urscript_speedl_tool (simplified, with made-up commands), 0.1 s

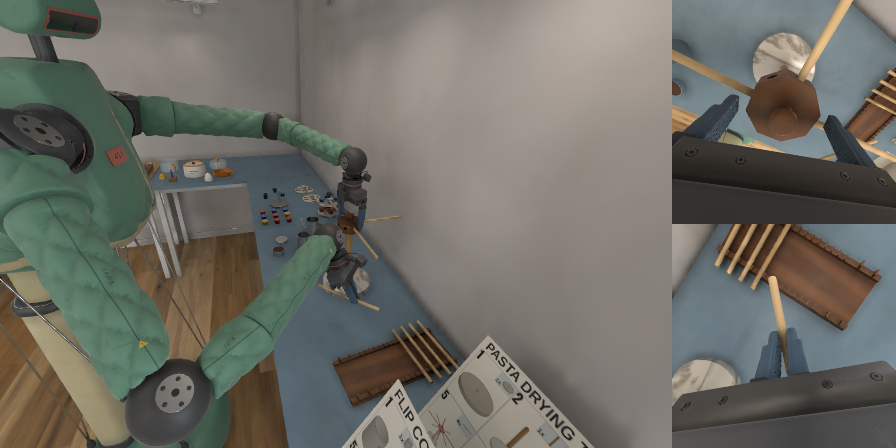R 73 624 686, 39 91 -16, -38 0 -92, 9. L 64 490 954, -1 100 0, 57 0 -82, 106. Base. Camera 789, 1 48 88, 100 -3 0

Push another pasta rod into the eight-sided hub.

right: speedl(in_tool([-0.137, -0.097, -0.160, 0.28, 0.05, -0.52]), a=5)
right: rq_move(255)
left: speedl(in_tool([0.005, 0.005, -0.003, 0.00, -0.02, -1.66]), a=5)
left: rq_move(9)
set_base([0.000, 0.000, 0.00])
